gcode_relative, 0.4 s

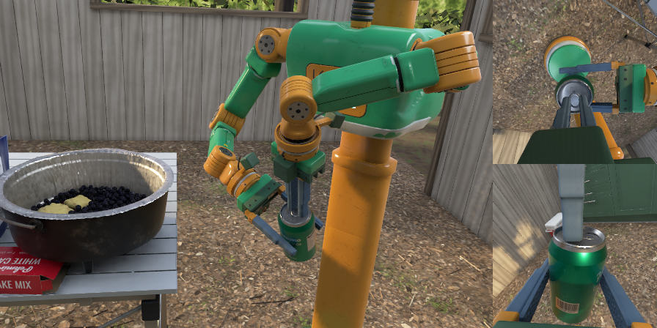R 279 42 87, 3 92 -38, 88 -21 -43, 64. L 303 35 156, -37 -11 -92, -13 -98 17, 12. Camera 925 361 508, -76 -54 -37, -60 80 5

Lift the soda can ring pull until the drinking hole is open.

T1 G91 G1 X0.0 Y0.0 Z0.0 A0.0 B0.0 C0.0 S55.0
T2 G91 G1 X1.7 Y0.2 Z1.2 A0.0 B0.0 C0.0 S0.0
